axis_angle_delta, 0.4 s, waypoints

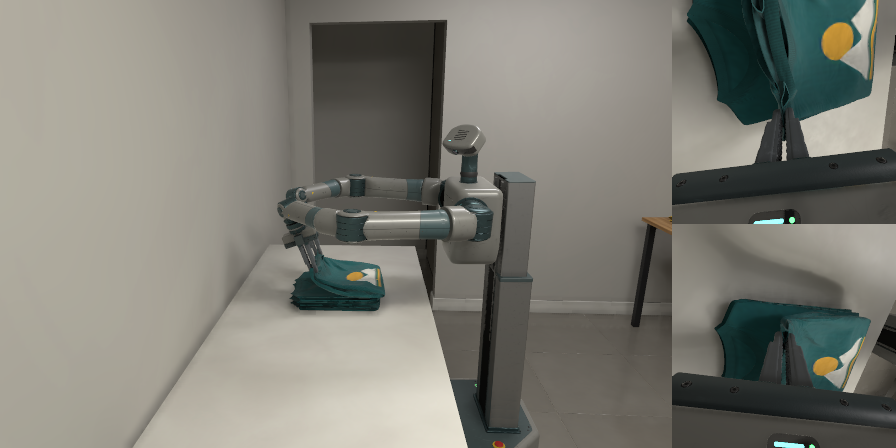R 645 -96 155, -33 2 -94, -94 -1 33, 6. L 644 107 155, -33 -1 -94, -94 0 33, 6. Base. Camera 448 1839 819, 6 -96 -27, -100 -6 -1

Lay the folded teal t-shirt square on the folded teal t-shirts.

right position: 2.1 0.0 -3.1; rotation: 0.04 1.00 0.03 1.6; gripper: 0.6
left position: 2.1 0.0 -3.1; rotation: -0.10 0.99 -0.02 1.6; gripper: 0.6
base: 0.0 0.0 0.0
